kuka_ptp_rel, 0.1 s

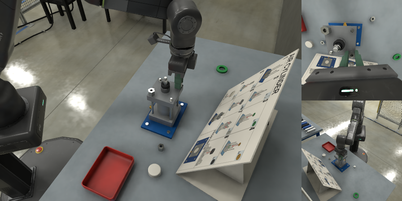R joints 6 51 55 0 74 -154, 686 -136 159, 0 0 -100, 53 85 0, 18. Torso joints 442. Base. Camera 501 -616 660, 12 64 -76, 97 -23 -4

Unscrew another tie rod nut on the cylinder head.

GRIP(33.2)
